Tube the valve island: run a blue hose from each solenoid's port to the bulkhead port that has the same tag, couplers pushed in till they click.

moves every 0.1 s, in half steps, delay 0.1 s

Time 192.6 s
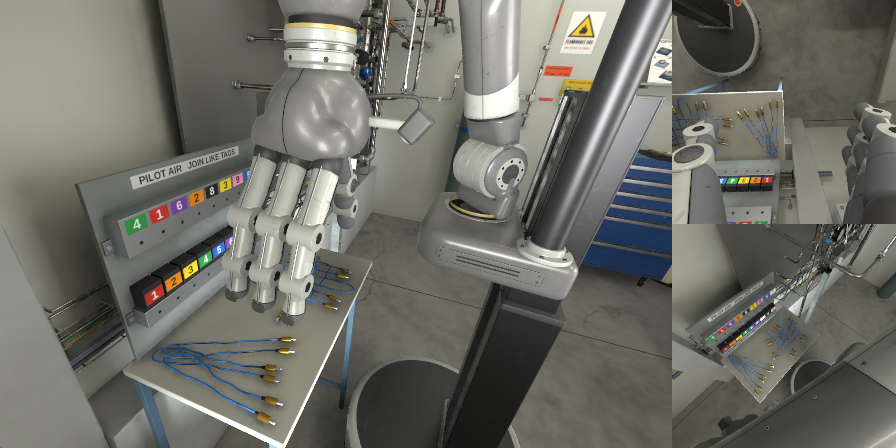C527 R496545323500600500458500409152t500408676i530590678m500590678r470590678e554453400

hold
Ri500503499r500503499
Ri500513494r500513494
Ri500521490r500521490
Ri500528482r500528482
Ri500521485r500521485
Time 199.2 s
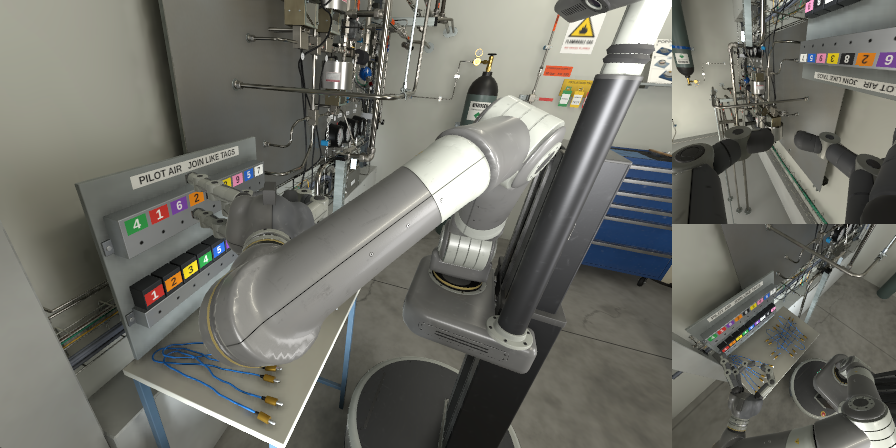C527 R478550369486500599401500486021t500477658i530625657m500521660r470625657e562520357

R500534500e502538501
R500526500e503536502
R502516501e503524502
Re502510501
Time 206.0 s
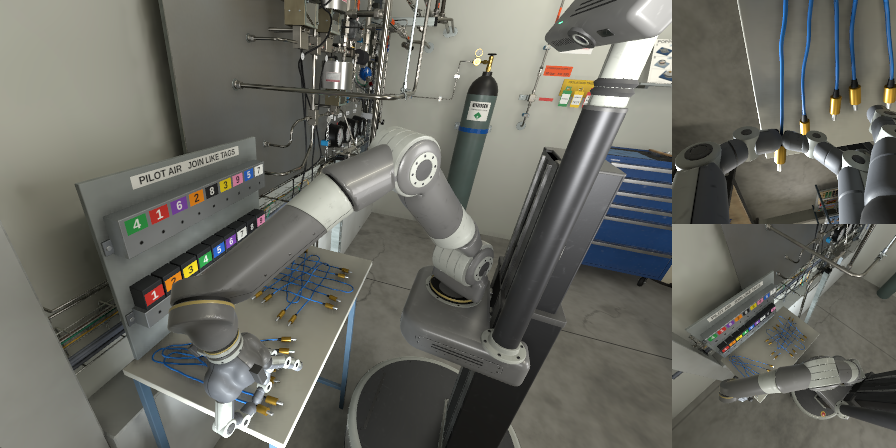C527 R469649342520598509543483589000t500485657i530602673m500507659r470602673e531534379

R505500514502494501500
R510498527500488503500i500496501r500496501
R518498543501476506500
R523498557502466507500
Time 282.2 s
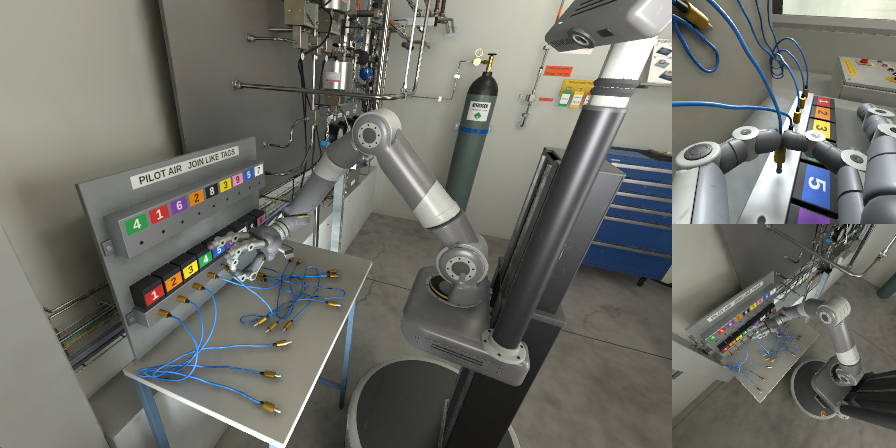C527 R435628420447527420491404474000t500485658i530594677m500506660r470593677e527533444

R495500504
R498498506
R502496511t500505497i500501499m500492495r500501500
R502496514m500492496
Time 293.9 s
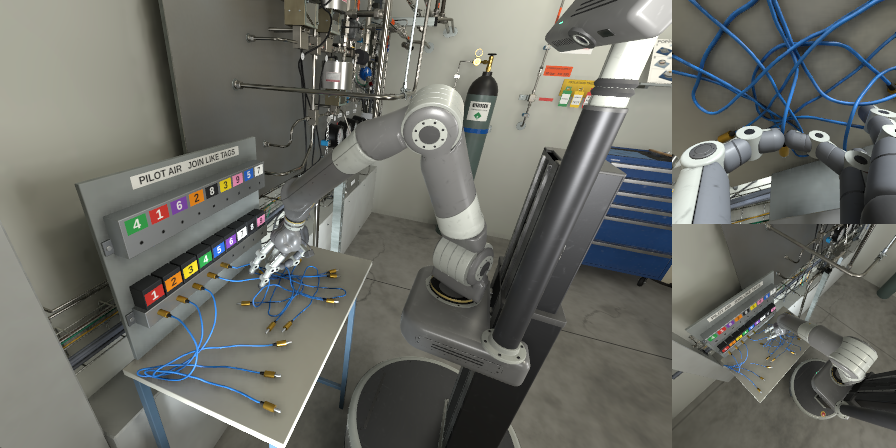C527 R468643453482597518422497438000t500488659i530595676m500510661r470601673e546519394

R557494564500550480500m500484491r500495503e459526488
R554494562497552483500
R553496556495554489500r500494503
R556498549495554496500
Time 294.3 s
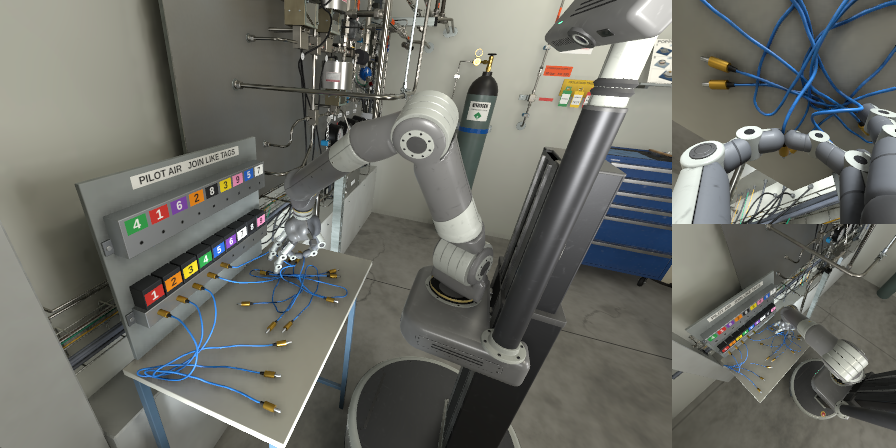C527 R481641466501598520405507468000t500488659i530595676m500510661r470602672e540522392

R552502541496552502500t500510494r500495503
R546506536502550511500
R540510534507546518500e515490503
R532514531512540521500e518490499
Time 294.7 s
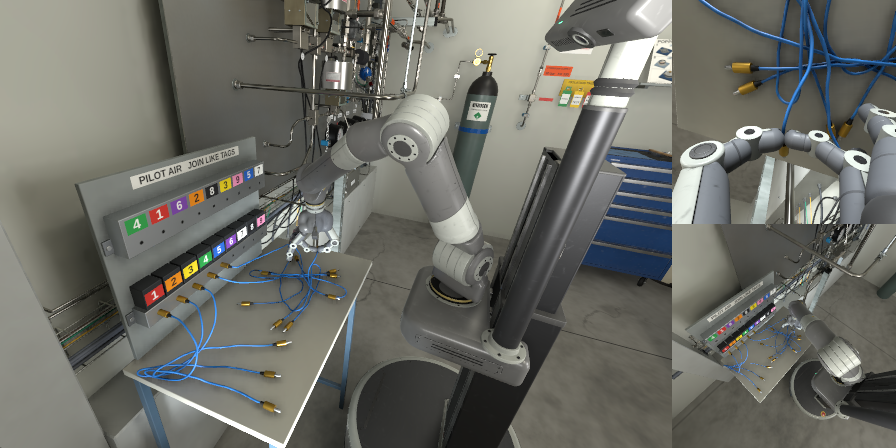C527 R493642476504599517401502510000t500488659i530595676m500510661r470600674e539522394

R523522529513536522500e508498489
R513534522514530518500
R508538513512524511500
R504536508508518506500
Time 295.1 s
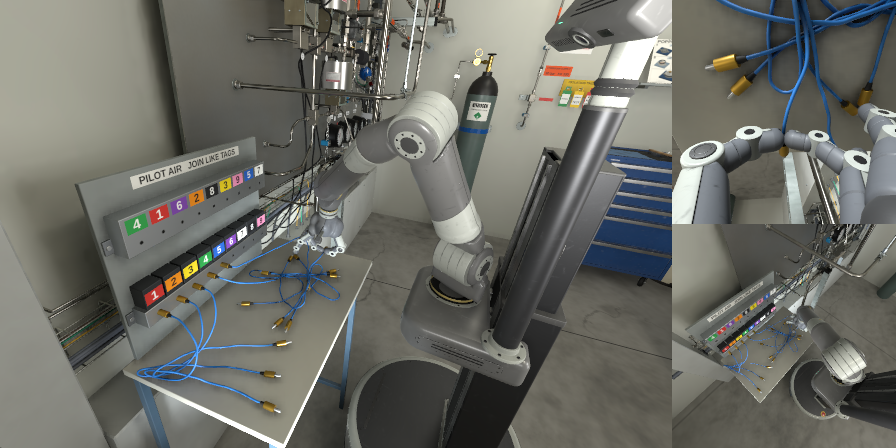C527 R497646480495597525406487530000t500488659i530595676m500510661r470599675e540522392

R502532504506512502500
R502526501
R500520500
R502516501
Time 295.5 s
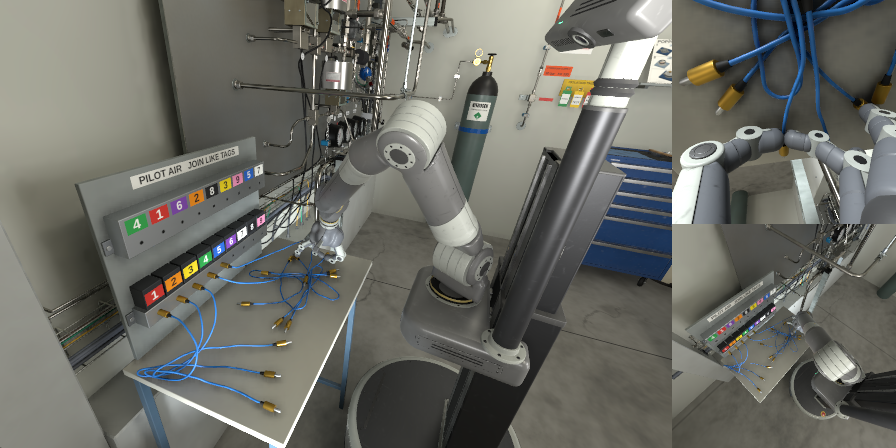C527 R498653481494595530409482537000t500488659i530597674m500510661r470597675e535526391

R500514503
R500512500
hold
Ri500496502m500484490
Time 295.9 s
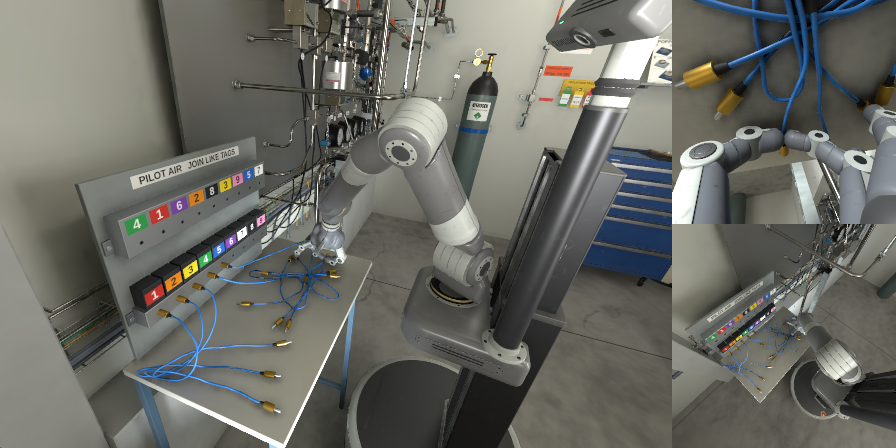C527 R498654481492595531409480537000t500488659i530600673m500510661r470597675e536525392

hold
hold
hold
R500502500498500493500t500509494i500498501m500485491r500499500
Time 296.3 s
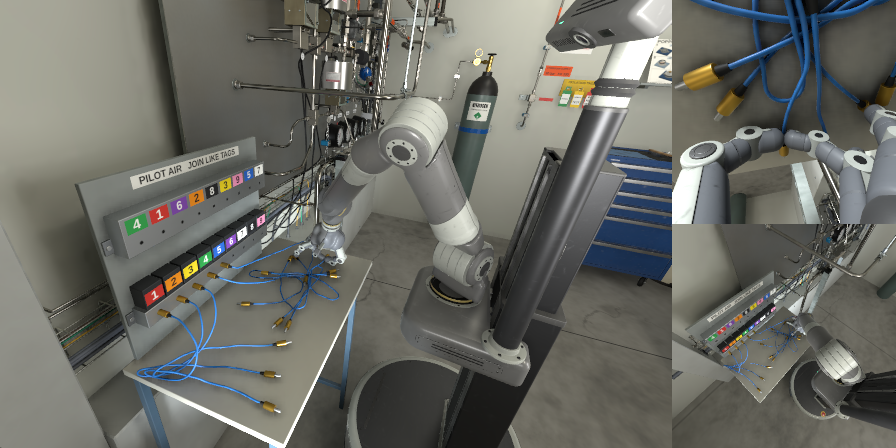C527 R498654481492595531409480537000t500488659i530600673m500510661r470597676e536525392

R500496500t500501497i500506498m500495495r500508496
R500496500t500489500i500514492m500510498r500517490
Rt500482500i500515491m500518499r500522487
R502496501t500480501i500519487m500521501r500521485
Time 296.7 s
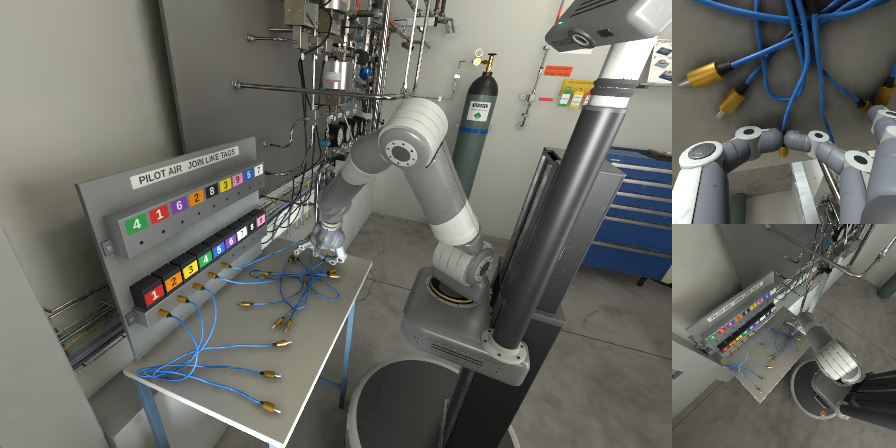C527 R498653481493595530409482537000t500486658i530606671m500510659r470604672e536525391

R503490500t500487500m500513501r500518485
R504484495500502497500t500494499i500509493r500512488e509496494
R503480492498502496500t500498500r500511489e509498487
R503474485494500491500t500499500r500509491e498512472
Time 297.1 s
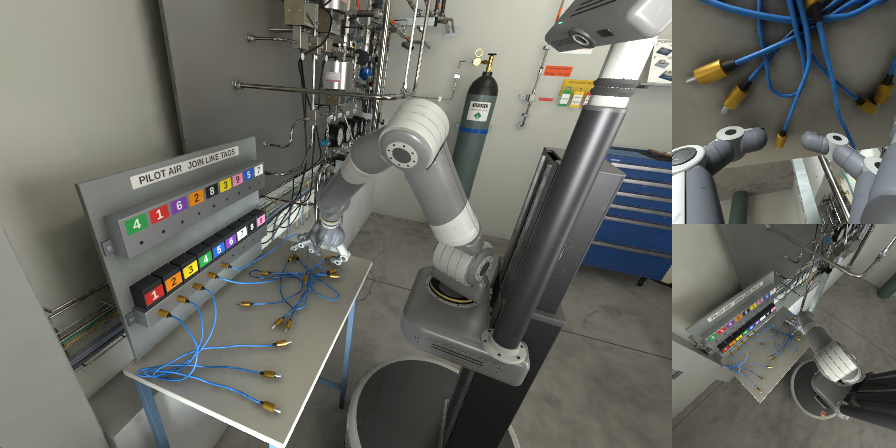C527 R499651481495595530409484538036t500469658i530623658m500529660r470624657e537525390

R504470478493500485500r500506493e486526458
R501466471492500477500r500502497e476536455
R501464468488500472500t500501500r500495505e470540460
R501460468488500472500r500496504e466544465
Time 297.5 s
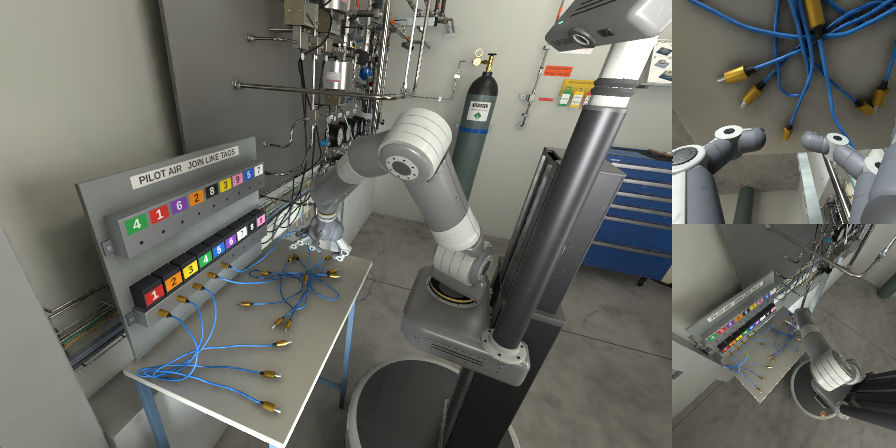C527 R500644476505597525408495538038t500468658i530624657m500529660r470629652e535529382

R502456470489500475500e473536476
R503452472491500479500e483524483
R504454478492500484500e492518484
R501462481e499510487
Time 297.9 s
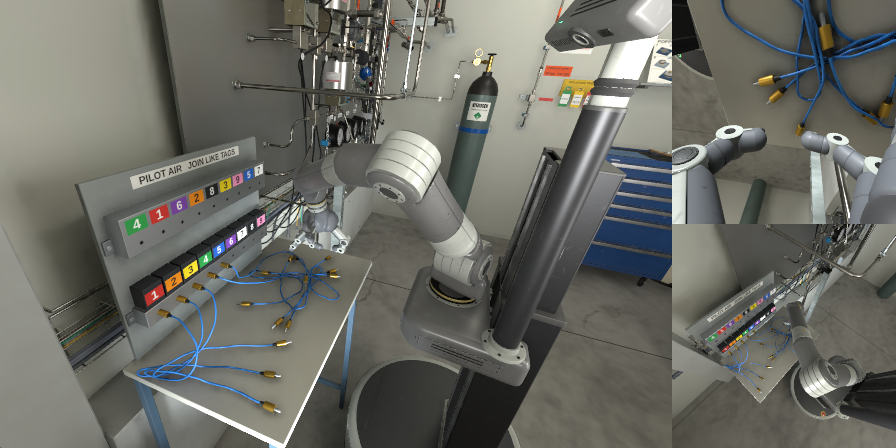C527 R501635469523596518409515538037t500469658i530624657m500529660r470625656e530537375

R499472487498502496500e501508486
R500484493e499508492
Re498504496
hold
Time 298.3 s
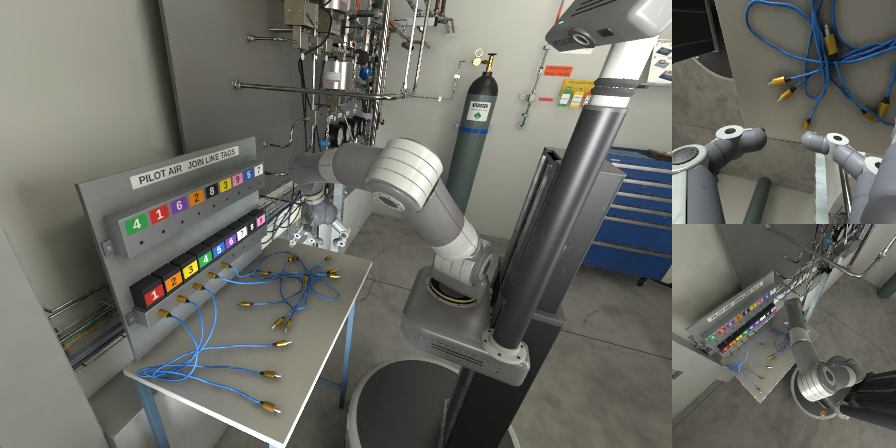C527 R501628466527595516410519538037t500469658i530624657m500529660r470625656e530539372

hold
R498502499497490500500t500499500
R497502498494480501500
R497502498490472500500
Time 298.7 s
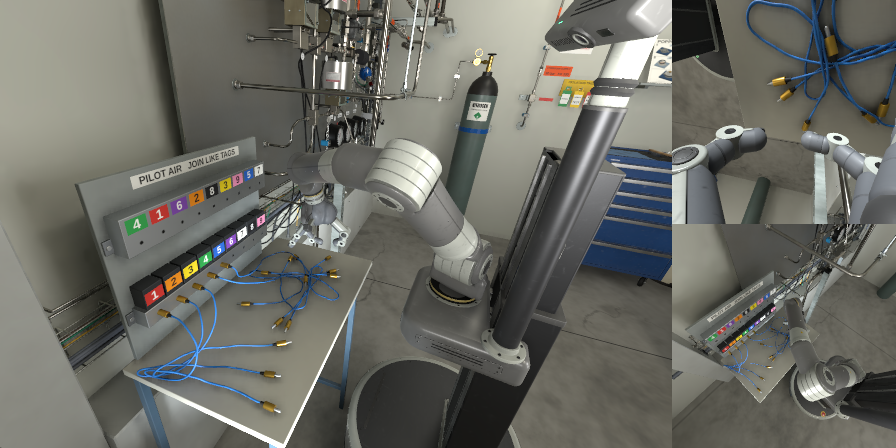C527 R501628466526595516408520533037t500469658i530624657m500529660r470625656e531538372

R495502496487466501500
R494502495484458501500
R493504492486452499500
R493504492486452499500e522472524
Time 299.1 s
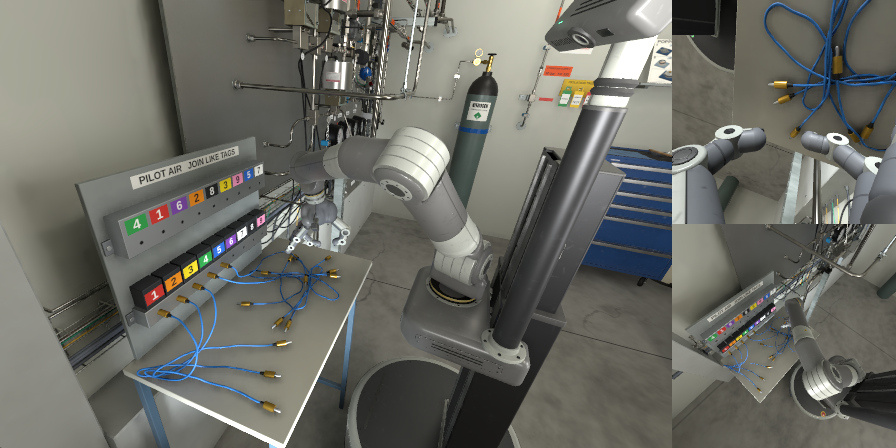C527 R499629465522597514403521508038t500468658i530624657m500529660r470625656e534534375

R492504494486452499500e522470528
R494504495487450498500e517474527
R492506494488450496500
R493504492488450496500
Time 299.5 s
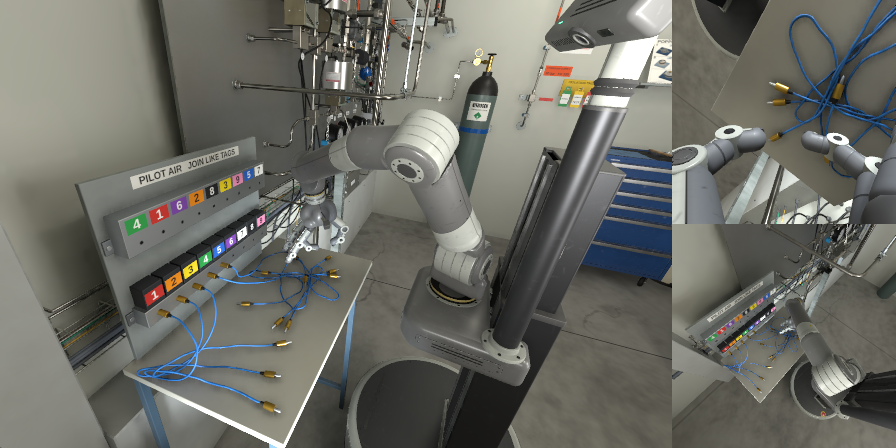C527 R497630463519598511409522464038t500468658i530624657m500529660r470625656e539527381

R494504495488450496500
R494504495488450496500
R492504494488450499500
R492504497488448499500e518480530
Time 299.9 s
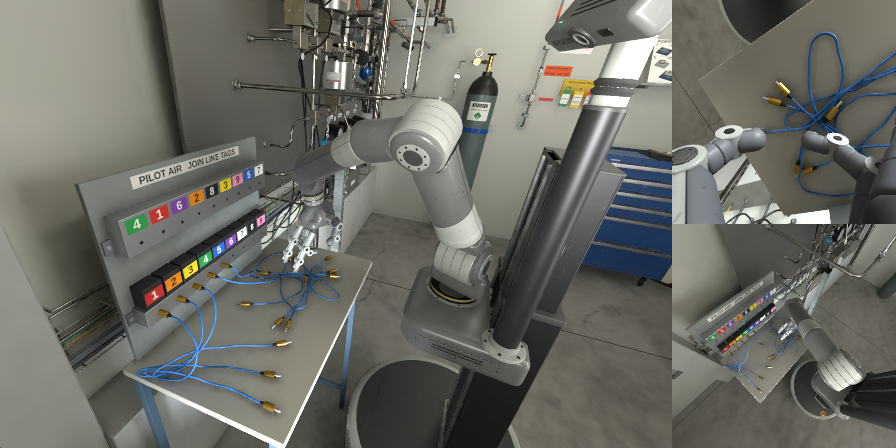C527 R496631462518598509427520434038t500468658i530624657m500529660r470625656e540524385

R494504498488450499500
R494504498488450499500
R494504495487450501500
R494506498486450502500
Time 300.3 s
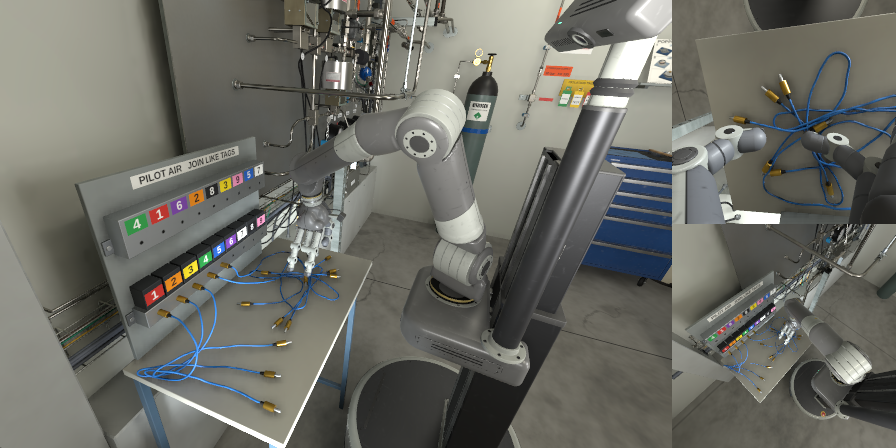C527 R495632461516598507459513410038t500468658i530624657m500529660r470625656e544521391

R496506499486450502500
R494506498484450501500
R492504497486450502500
R492504497487450501500
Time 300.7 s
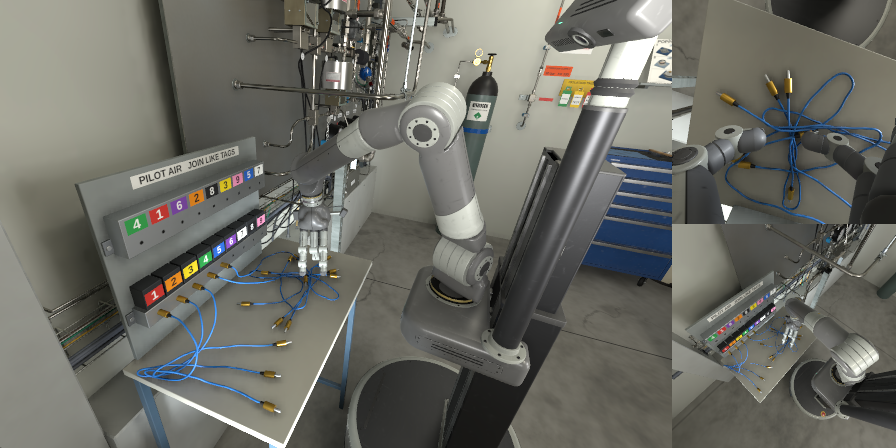C527 R493633460514599501502501400038t500468658i530624657m500529660r470625656e546518400

R492506497487450501500
R491508496489450502500
R492506494489450502500
R492506494492450501500
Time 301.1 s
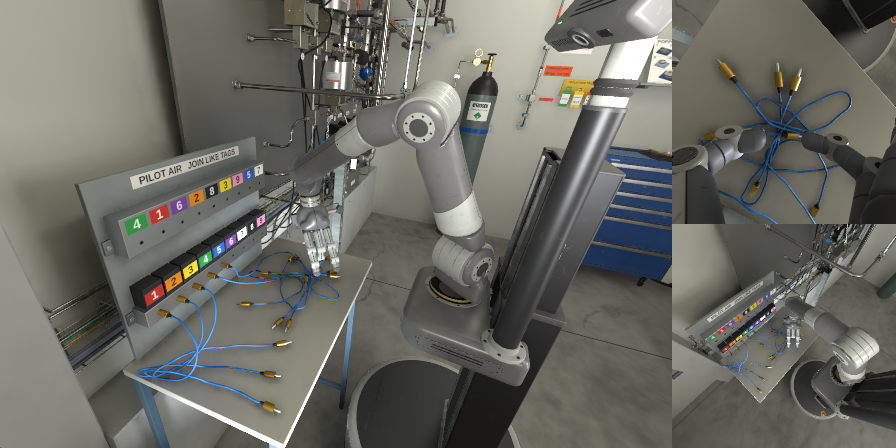C527 R491635460513599497535493407038t500468658i530624657m500529660r470625656e545517403

R491506496490450503500
R491506496490450503500
R491506496492450504500
R489508492491450506500
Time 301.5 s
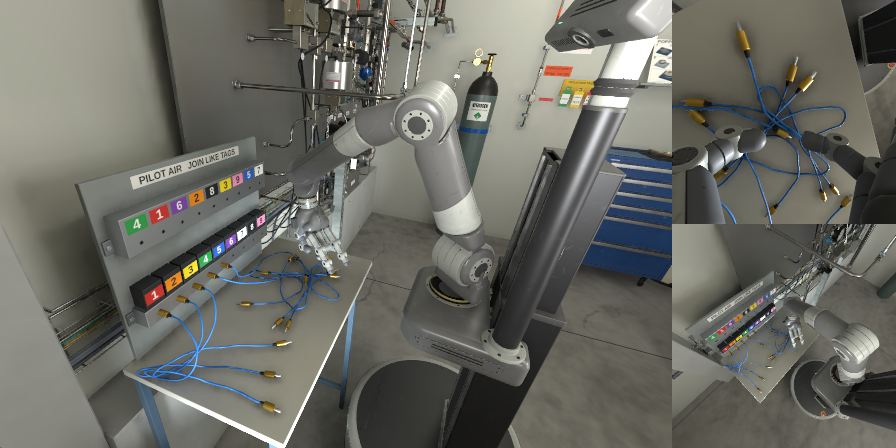C527 R489636459513599495568487428038t500468658i530624657m500529660r470625656e544517406

R489508492488450506500
R490510493488448503500
R490512493488450503500
R489514495489452502500
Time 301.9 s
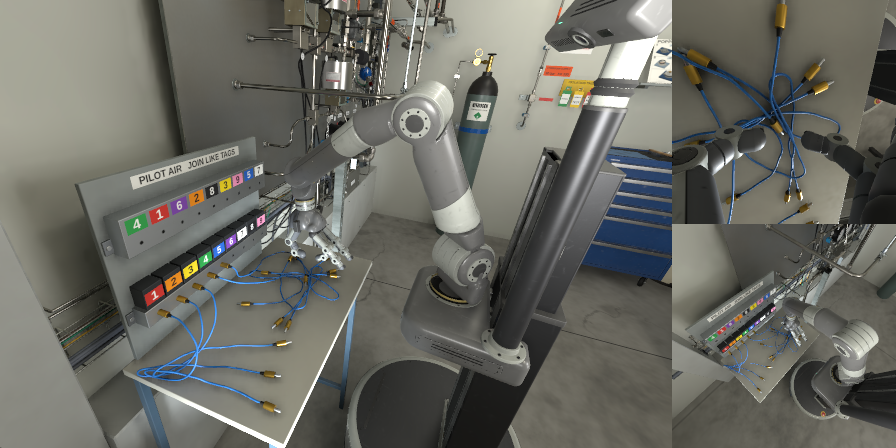C527 R487638457513599492591485462038t500468658i530624657m500529660r470625656e543517409

R490516497490456500500
R492522497490464500500
R495524496491470499500
R496524499494480498500
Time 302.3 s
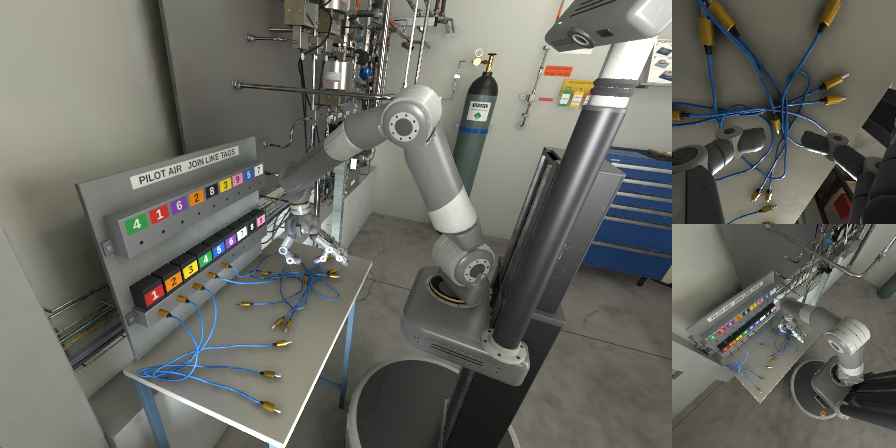C527 R485642456515598489599484495038t500468658i530624657m500529660r470625656e539520412

R497524500497488498500
R500516500
hold
R502500501500500500500
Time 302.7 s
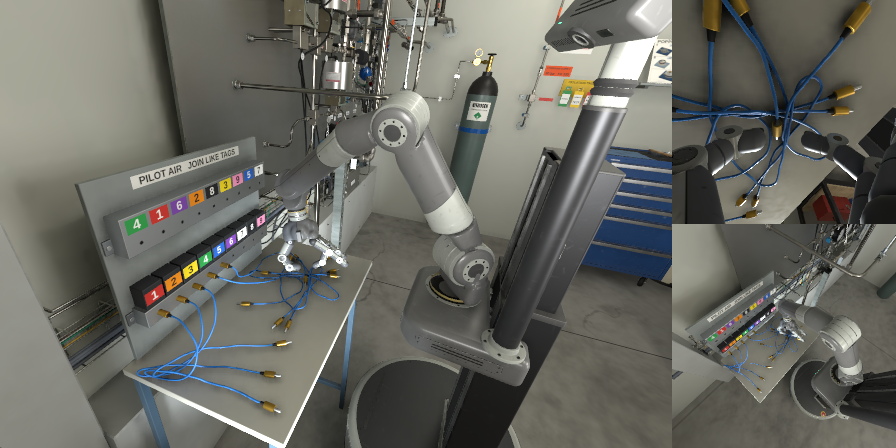C527 R484647455518597487598482507038t500468658i530624657m500529660r470625656e534523413

hold
Rt500505500m500496500
R497506500m500495500
R497516500500498500500t500505500
R497522500500496500500t500504500m500495500
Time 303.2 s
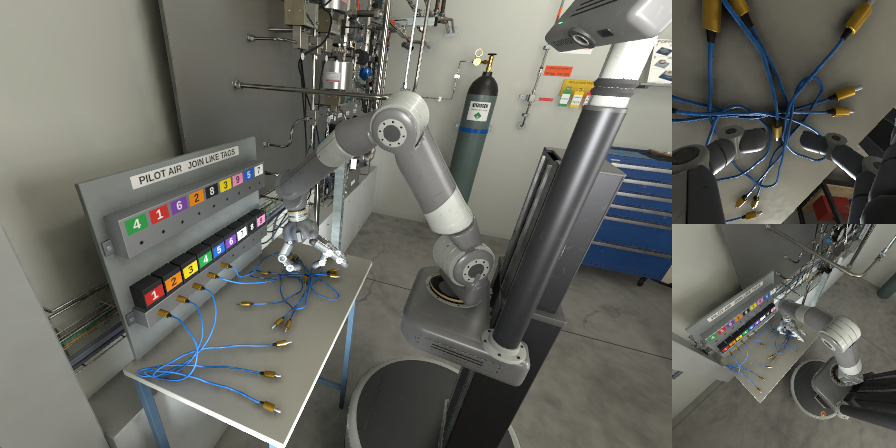C527 R484647456518597487598482507032t500471658i530624657m500527660r470625656e534523413

R497522500500494500500m500495500
R497522500t500503500m500495500
R500524500t500503500m500495500
R500518500t500504500m500495500
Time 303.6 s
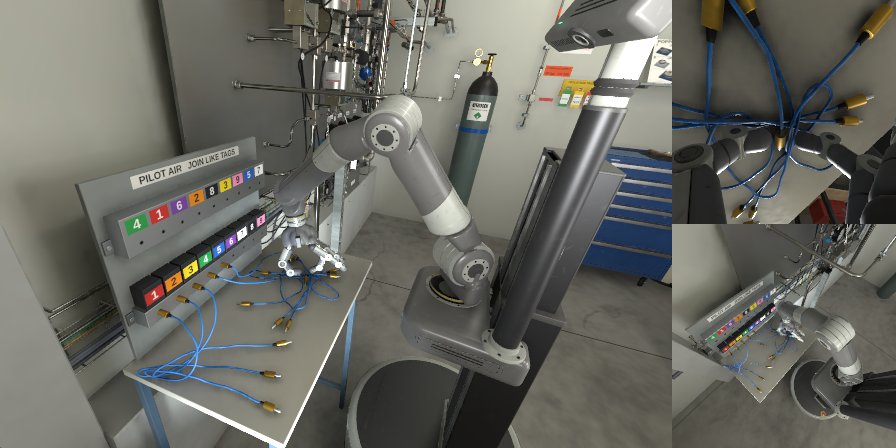C527 R483652456519597488598482510023t500474658i530624657m500521660r470625656e530525413

R500510500m500495500
Rt500504500m500495500
Rt500500499m500499500
Rt500503499i500499501m500495498r500498502
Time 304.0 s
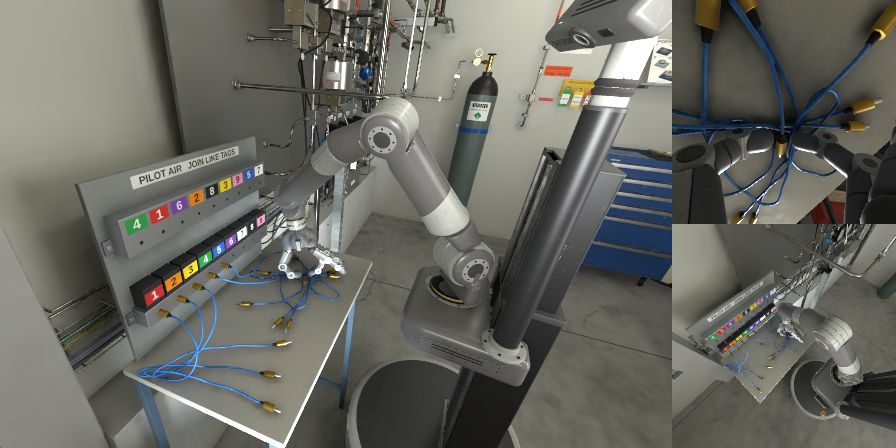C527 R483654456519598488598483510018t500477659i530624657m500518661r470625656e529526413

Rt500501499i500500499m500498499r500499501
Rt500505498i500497503m500492497r500496504
Rt500508496i500493506m500488494r500493506
Rt500509496i500492506m500486493r500493506
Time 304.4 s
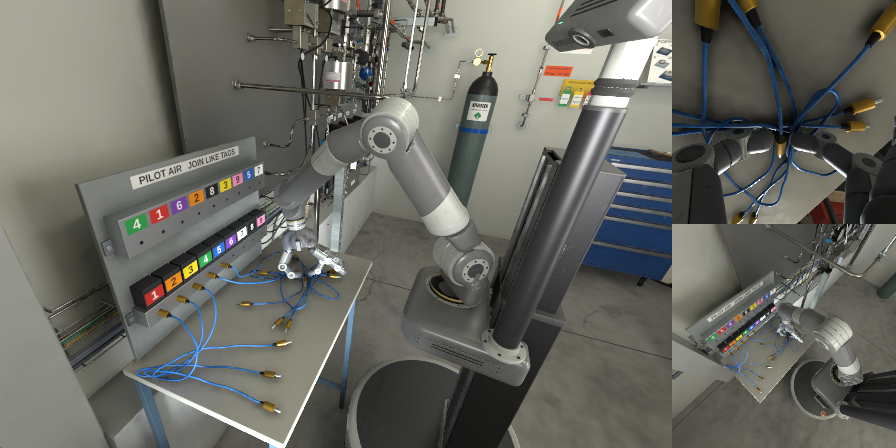C527 R483654456519598488598483510016t500477658i530623658m500517660r470624658e529526413

Rt500499501i500502498m500500502r500503497
R502500501503500500500t500501500i500504496m500499501r500504497
R500496503507500500500t500505498i500499501m500493498r500498501
R500492507513500502500t500509496i500492506m500488494r500492506
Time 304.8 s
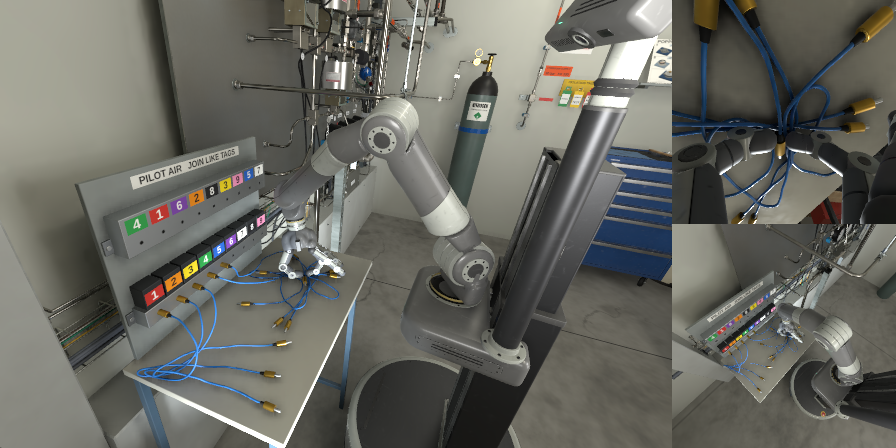C527 R483655456519598489598482510009t500480657i530621660m500512658r470622659e529526413

R499492512519500501500t500509496i500492506m500488494r500492506
R500492510519500501500t500509496i500492506m500488494r500492506
R499496504t500509496i500492505m500488494r500492505
Rt500510496i500492505r500492505
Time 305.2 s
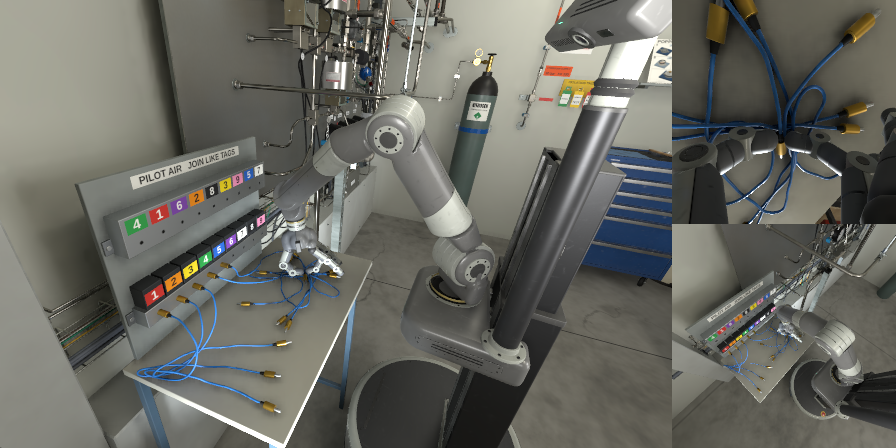C527 R483653458517598500598483508006t500481657i530614665m500511659r470614665e532525408

Ri500492505m500487493r500492505
Rt500510495i500492505r500492505
Ri500492505m500486493r500492505
Ri500492504m500486492r500492504
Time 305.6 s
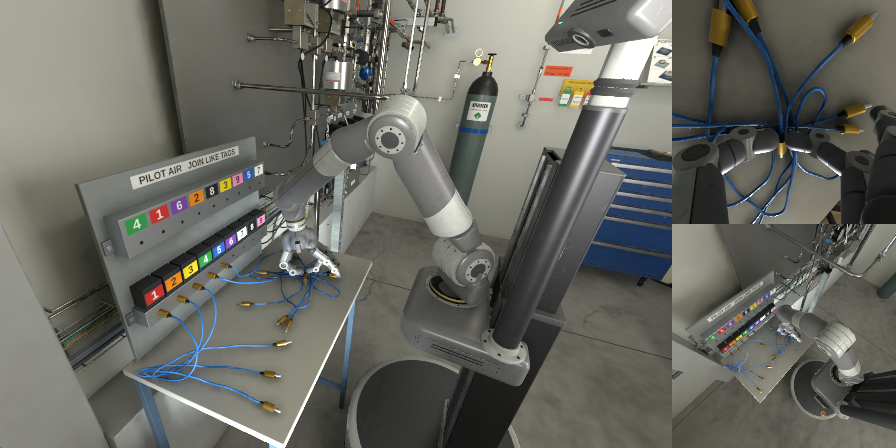C527 R483653458517598502598483508005t500482658i530604672m500511659r470605671e532525408

Rr500494503
Rt500510495i500496502m500485492
Ri500497501r500497501
hold
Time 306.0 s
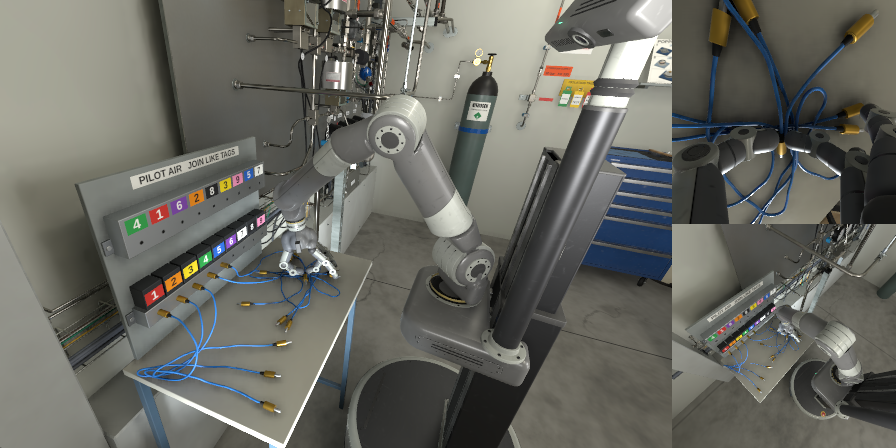C527 R483653458517598502598483508005t500482658i530597675m500511660r470597675e532525408

Rt500511494m500485491
hold
Rt500508496m500490495
hold
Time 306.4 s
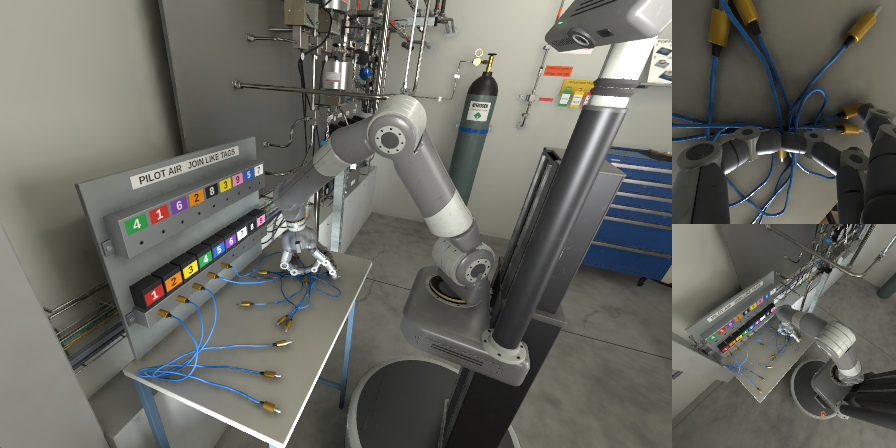C527 R483653458517598502598483508000t500487657i530594676m500504657r470595676e532525408

R499492502500496500500t500506497i500503499m500493496r500503499
R497478508498490499500t500498499i500514493m500504499r500514493
R495468516495482496500t500488502i500520489m500516502r500521488
R491468526494476495500t500485501i500521487m500521502r500516490
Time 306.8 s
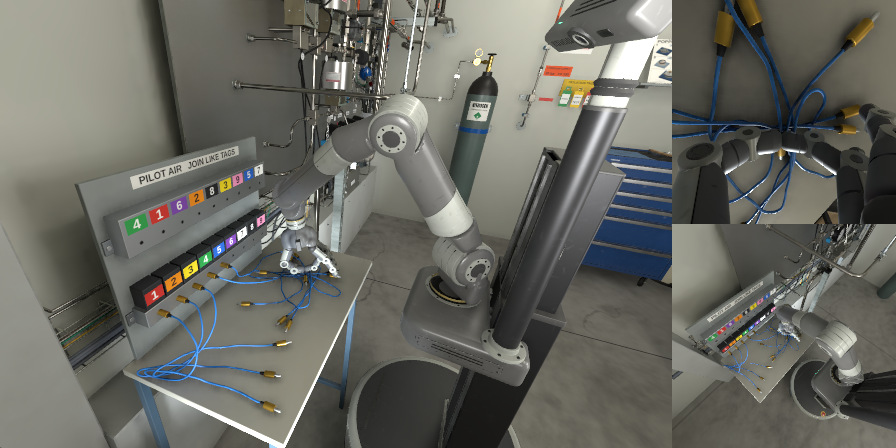C527 R483651459518598502598482511000t500487657i530598675m500505658r470598675e533524408

R488476533495474496500t500487502i500517488m500518503r500516489
R486484539495478496500t500492500i500513490m500510501r500513490
R486492539495482496500t500497500m500503501
R488498536497486498500
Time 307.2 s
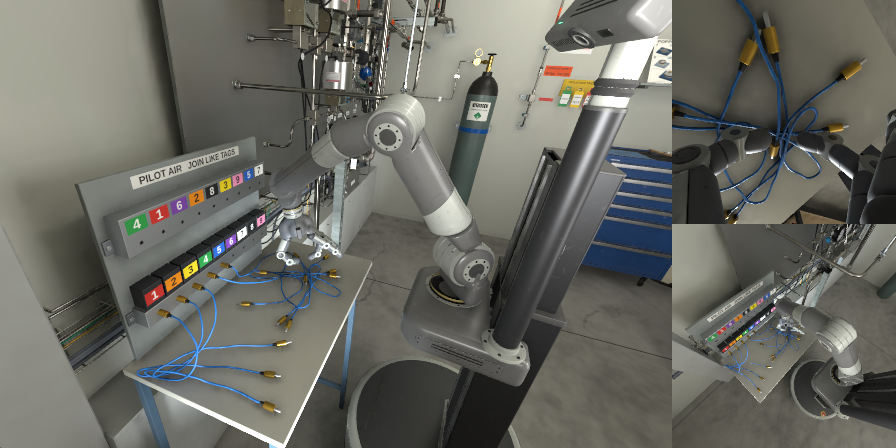C527 R481645466521598501593480529028t500473658i530621660m500525660r470621661e531525412

R492498524498492499500
R497498510
hold
hold
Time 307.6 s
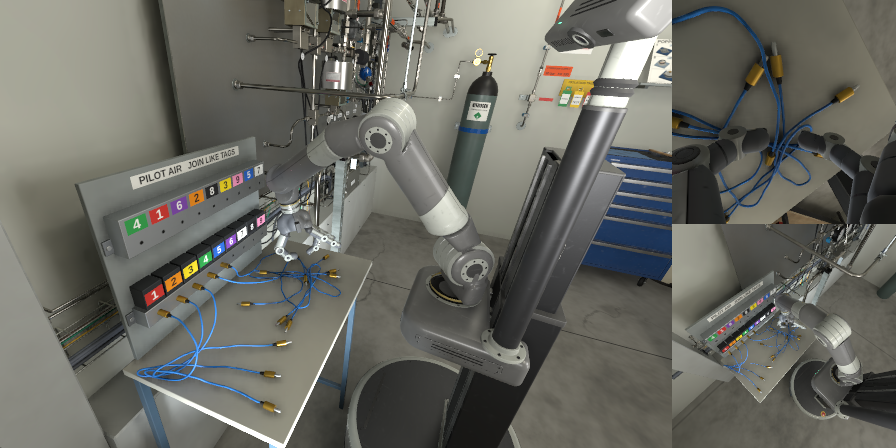C527 R479644471522598501591479536030t500472658i530625657m500526660r470625657e528527415

hold
R500510500t500507500m500495500
R500520500
R500526500m500495500
